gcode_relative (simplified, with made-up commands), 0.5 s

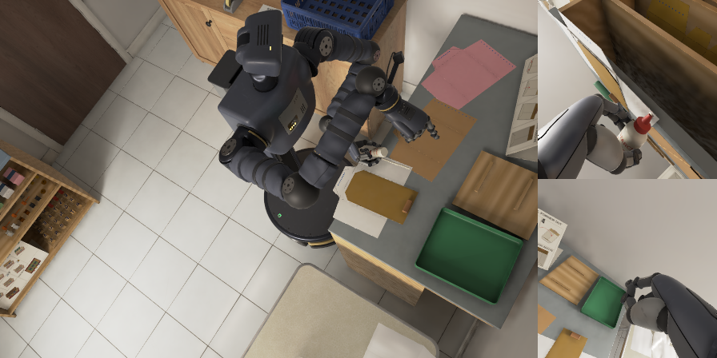R 508 36 1351, 0 0 -100, 100 0 0, 0, tips 33 78 95, 28 107 124, 6 40 64, -10 38 58, -22 37 54. L 338 131 845, 84 50 -23, -41 85 33, 32, tips 15 -20 124, 23 -67 126, 6 -68 125, -10 -43 56, -22 -42 51. Base. Camera 717 -478 2454, -40 18 -90, 81 53 -25

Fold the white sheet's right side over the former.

T2 G91 G1 X-16.0 Y-25.6 Z21.6 A0.0 B0.0 C0.0 S17.7
T2 M100 (middle) 0.2 -1.1 1.2
